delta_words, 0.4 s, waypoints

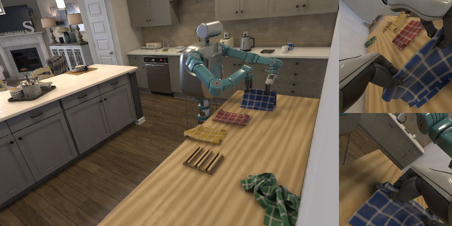R 562 637 1624, 2 100 2, 58 -3 82, 1, tips 14 34 125, 19 49 125, 5 50 125. L 682 638 1539, 3 100 3, 58 -4 81, 1, tips 15 -36 125, 21 -51 126, 4 -52 126. Base. Camera 1616, -5 43 90, 99 11 0

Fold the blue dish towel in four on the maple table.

R left 7 up 31 away 17 tipaway 3 tipright 1 close 1t503521493i500488495m500495497 L left 5 up 31 away 17 tipaway 2 tipright 1 close 1t502480493i499512495m501506497
